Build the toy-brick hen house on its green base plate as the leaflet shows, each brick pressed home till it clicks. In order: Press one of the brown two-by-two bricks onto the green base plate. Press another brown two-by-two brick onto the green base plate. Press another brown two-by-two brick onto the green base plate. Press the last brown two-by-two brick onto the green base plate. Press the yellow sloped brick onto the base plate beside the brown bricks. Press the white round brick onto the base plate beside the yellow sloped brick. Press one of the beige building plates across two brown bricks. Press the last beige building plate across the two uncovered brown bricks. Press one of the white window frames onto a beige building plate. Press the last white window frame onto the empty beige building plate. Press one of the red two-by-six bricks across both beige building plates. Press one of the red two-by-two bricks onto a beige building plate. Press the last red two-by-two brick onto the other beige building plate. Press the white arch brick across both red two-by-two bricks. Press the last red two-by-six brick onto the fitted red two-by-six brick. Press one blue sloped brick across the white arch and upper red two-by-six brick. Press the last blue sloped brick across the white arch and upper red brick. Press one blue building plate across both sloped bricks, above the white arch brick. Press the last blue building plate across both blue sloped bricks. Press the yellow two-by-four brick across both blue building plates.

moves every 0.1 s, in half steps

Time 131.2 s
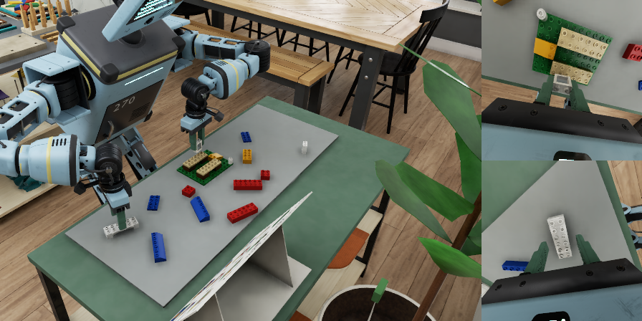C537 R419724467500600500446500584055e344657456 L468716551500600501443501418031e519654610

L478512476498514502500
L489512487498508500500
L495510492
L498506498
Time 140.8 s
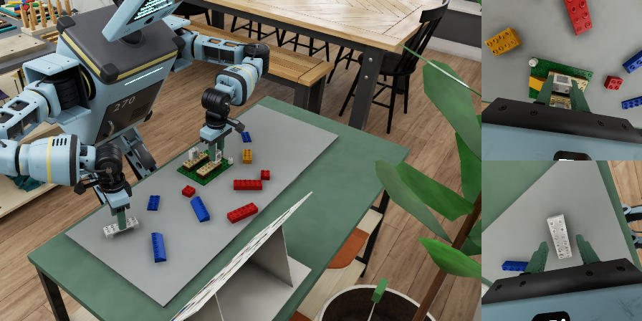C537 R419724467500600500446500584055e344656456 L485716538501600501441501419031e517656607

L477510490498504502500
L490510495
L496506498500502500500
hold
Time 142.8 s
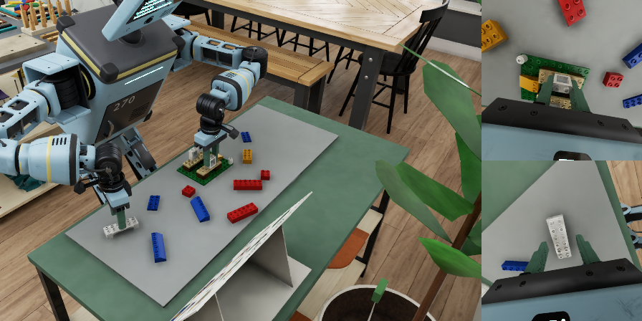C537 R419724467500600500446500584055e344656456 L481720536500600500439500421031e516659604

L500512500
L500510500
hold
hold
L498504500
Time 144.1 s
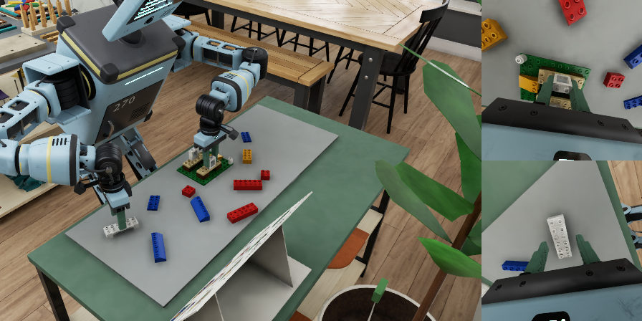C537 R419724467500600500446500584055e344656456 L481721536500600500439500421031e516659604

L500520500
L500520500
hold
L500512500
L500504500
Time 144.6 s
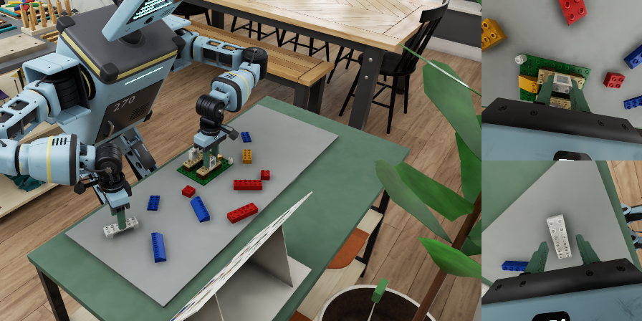C537 R419724467500600500446500584055e344656456 L481721536500600500439500421031e516659604

L500502500
hold
hold
L500502500500500500513
hold
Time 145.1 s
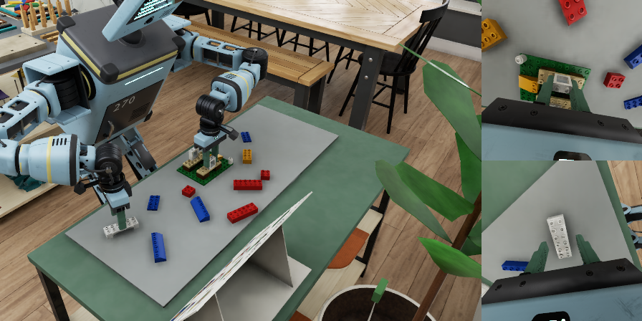C537 R419724467500600500446500584055e344656456 L481721536500600500439500421036e516660604

hold
hold
L500494500
L500484500
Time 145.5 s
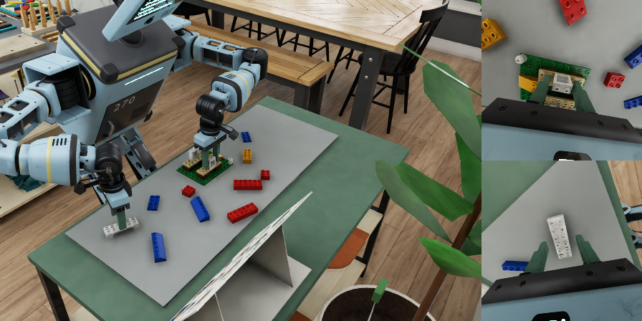C537 R419724467500600500446500584055e344656456 L481721536500600500439500421044e516659604

L500468500
L500454500e500468500
L504456498500498500500
L512470495500492500500
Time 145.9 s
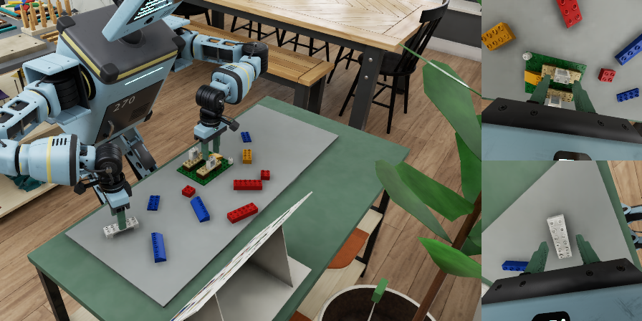C537 R419724467500600500446500584055e344656456 L482712536500600500440500420044e516654605

L525488488500484500511
L539496481500476500500
L546502476500470500500
L552504474500466500500
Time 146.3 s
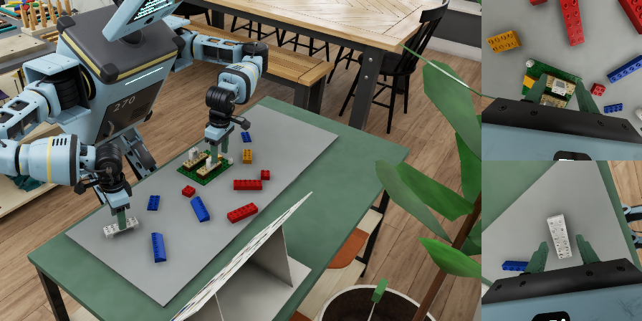C537 R419724467500600500446500584055e344656456 L490711532500600500456500410055e516654605

L556506474500466500500
L558506472500464498500
L558510472500464498500e493498485
L558514472500464500500
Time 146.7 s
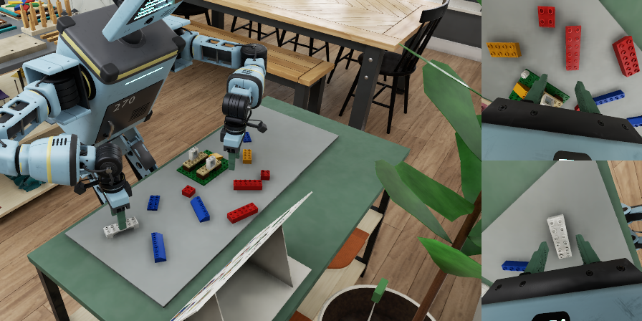C537 R419724467500600500446500584055e344656456 L503713526500600500482500402055e515655602

L554520474500466500500
L548528478500470498500
L539532483500476498500
L525532488500484500500
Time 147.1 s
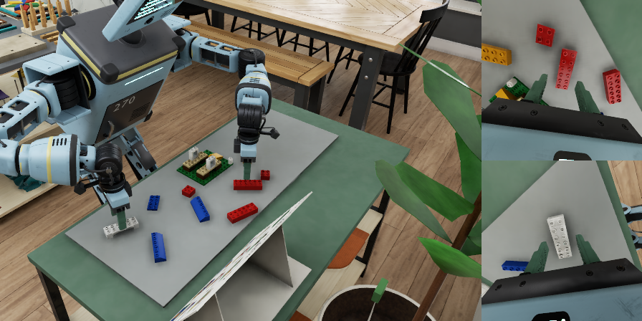C537 R419724467500600500446500584055e344656456 L512719522500600501503501400055e513658598

L514528493498492500500
L506520498
L502510498
L500504498
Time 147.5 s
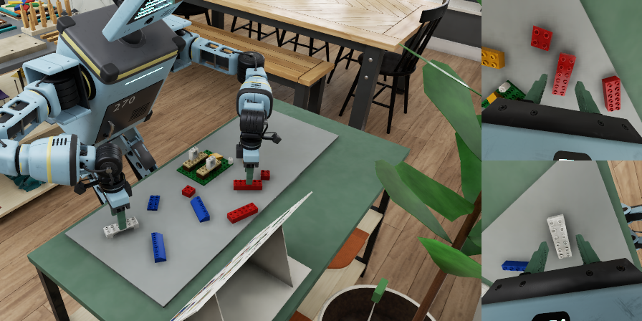C537 R419724467500600500446500584055e344656456 L514723521500600500505500400055e513661598

L498502500
hold
hold
hold
L500508498
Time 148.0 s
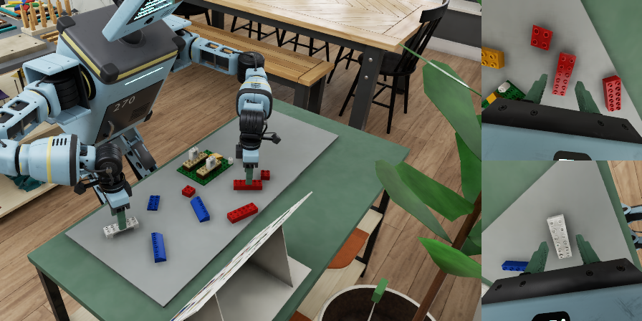C537 R419724467500600500446500584055e344656456 L513723521500600500505500400055e513661598

L500516498
L498526498
L498530498500498500486
L498526498
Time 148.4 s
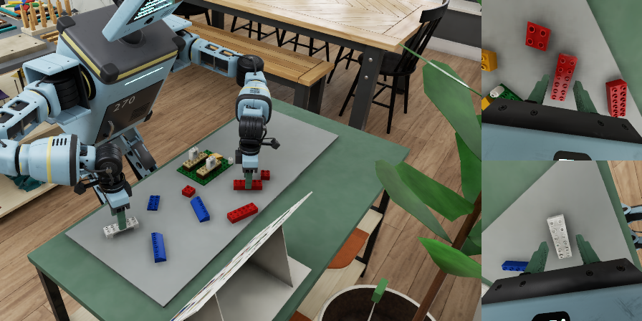C537 R419724467500600500446500584055e344656456 L513728520500600500506500400042e512664597

L498520500
L500514500
L500508500
hold
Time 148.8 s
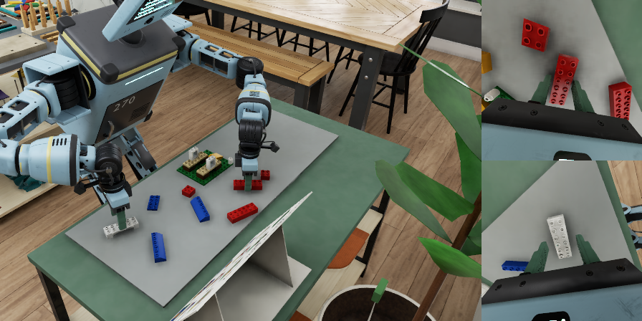C537 R419724467500600500446500584055e344656456 L513731520500600500506500400041e512665597

hold
L500500500500500500460
hold
hold
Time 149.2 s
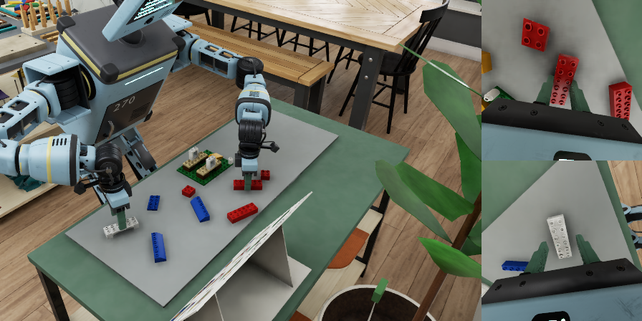C537 R419724467500600500446500584055e344656456 L513731520500600500506500400031e512665597

hold
L500498500
L500488500
L500474500e502478500
L494452502500504500500
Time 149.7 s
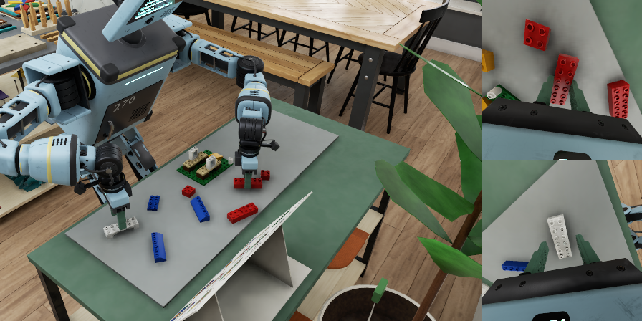C537 R419724467500600500446500584055e344656456 L513728520500600500506500400031e512663597

L483434507502508500500
L463428513502516500500
L445434518500524500500
L434446523500532500500
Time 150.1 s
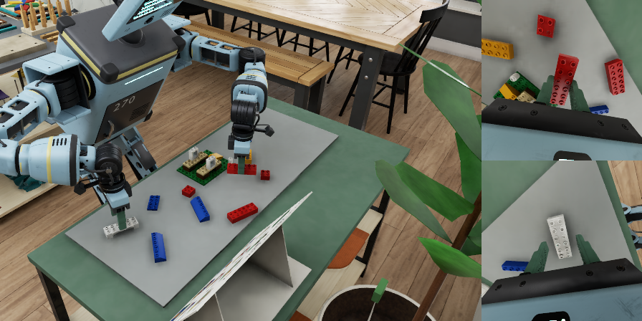C537 R419724467500600500446500584055e344656456 L505714523500600500494500400031e514656599

L426462528500534500500e505472510
L422476528500536502500
L420484528500536502500
L418492528502538502500
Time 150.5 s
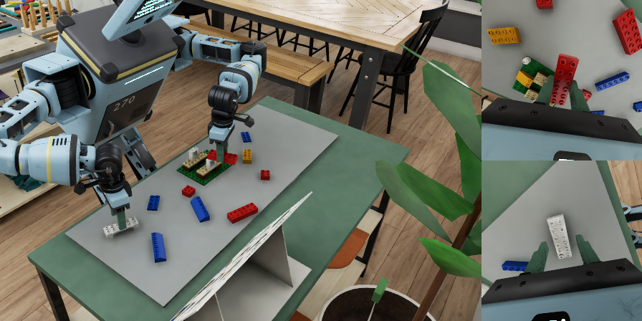C537 R419724467500600500446500584055e344656456 L489708529500600500468500405031e515652601

L420496528502536500500
L428500526500534500500
L437504521500528502500e495496490
L453508516500520502500
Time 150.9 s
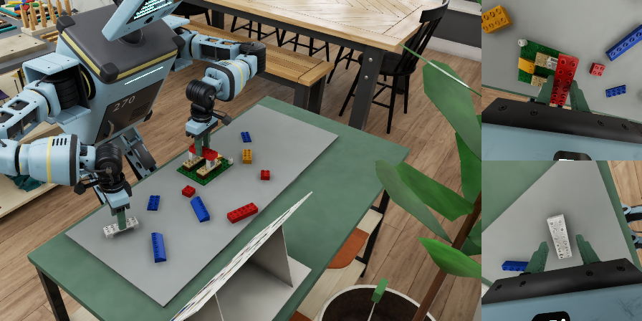C537 R419724467500600500446500584055e344656456 L473708534500600500446500416031e514652600

L469510510500514500500
L482510505500508500500
L492512503500504500500
hold
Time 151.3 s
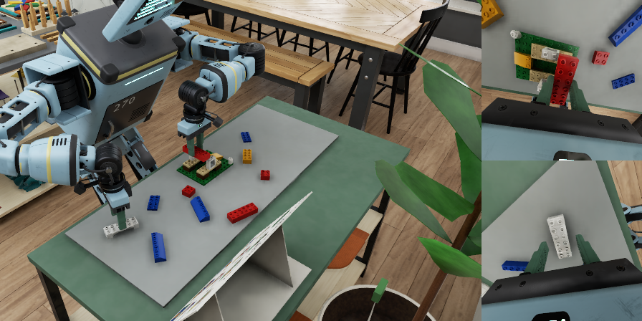C537 R419724467500600500446500584055e344657456 L469710536500600500440500420031e513652598

hold
hold
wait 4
L496502500
L494508500
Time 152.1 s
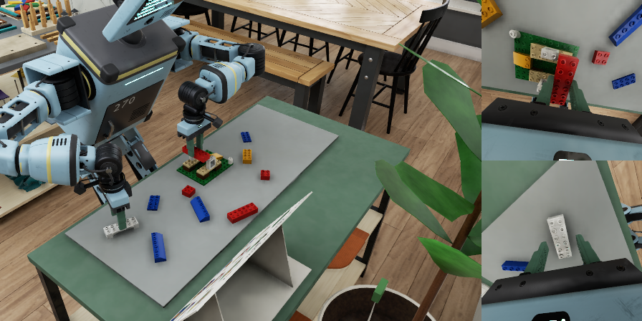C537 R419724467500600500446500584055e344657456 L468711536500600500440500420031e513653598

L494516500
L498524500
L500532500
L500538500
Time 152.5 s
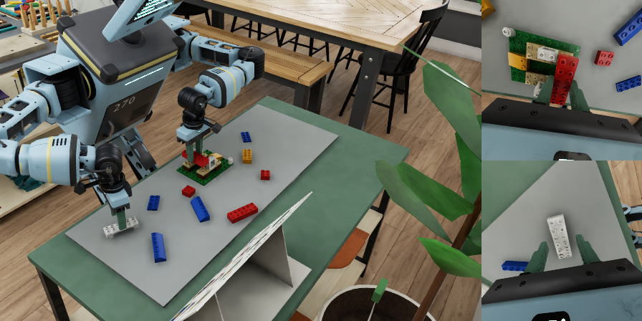C537 R419724467500600500446500584055e344657456 L468716536500600500440500420031e513656598

L500534500
L500524500
L502514502
L502508504
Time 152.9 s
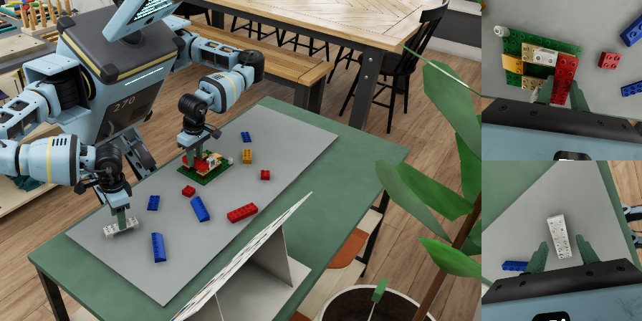C537 R419724467500600500446500584055e344657456 L468721536500600500440500420031e513659598

L502506504
L502506502
L500512500
L500518500
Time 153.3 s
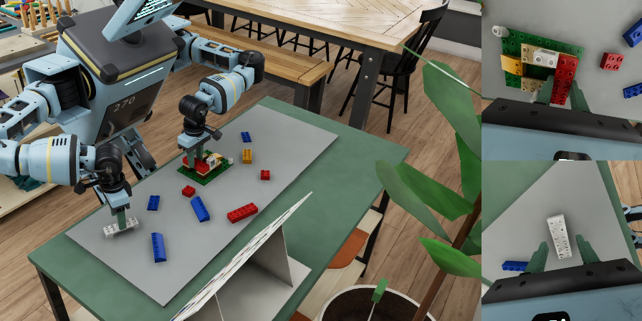C537 R419724467500600500446500584055e344657456 L468722536500600500439500420031e513660598

L500524502
L500532502
L500530502
L500526502
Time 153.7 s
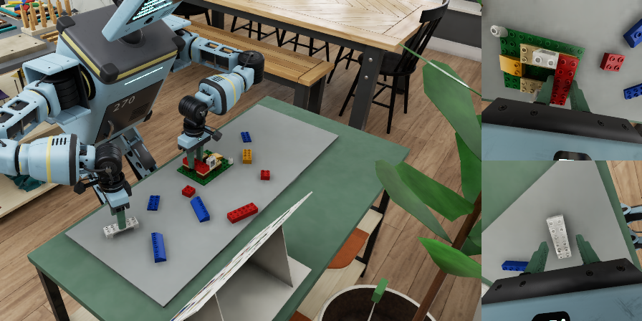C537 R419724467500600500446500584055e344657456 L468723536501600499439500420031e513661598

L500516502
L500506502e500496500
L500504502
hold
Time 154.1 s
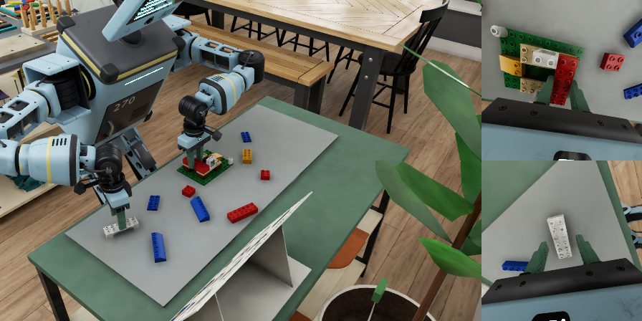C537 R419724467500600500446500584055e344656456 L468723536501600499439500420031e513660598

hold
L500504502502500502513
hold
hold
hold
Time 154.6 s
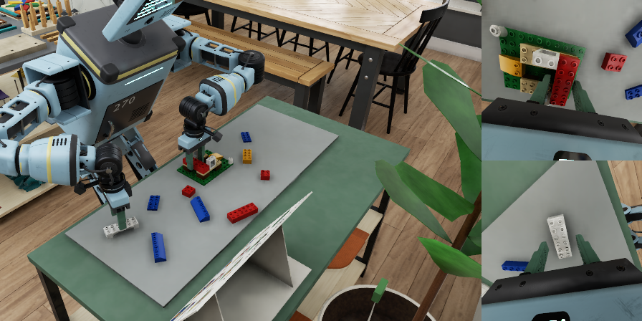C537 R419724467500600500446500584055e344656456 L468724536500600500439500420044e513660598

L500492500
L500482500
L500464498
L502444498500502500500
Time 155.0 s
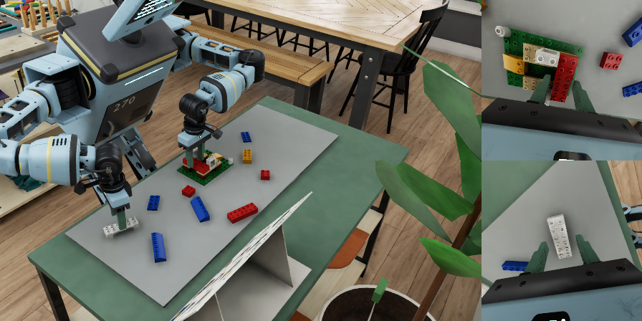C537 R419724467500600500446500584055e344656456 L468720536500600500440500420044e513658598

L514440499500506500511
L530452500500514500500
L550474498500522500500
L570490497500530500500
